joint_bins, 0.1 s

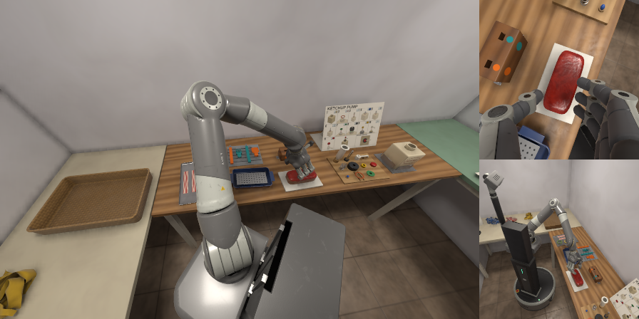R joints 42 46 -68 118 53 39 59, -48 -555 120, -24 -32 -92, -82 57 1, 60, tips 0 -43 176, 30 41 178, 0 41 178, -30 41 178. Torso joints 754. Base. Head -62 48. Camera -23 87 802, 31 -59 -74, -88 -47 0

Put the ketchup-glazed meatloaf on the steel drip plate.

127 137 123 122 124 136 144 102 128 128 128 128 128 128 128 128 128 128 128 128 128 128 128 128 128 128
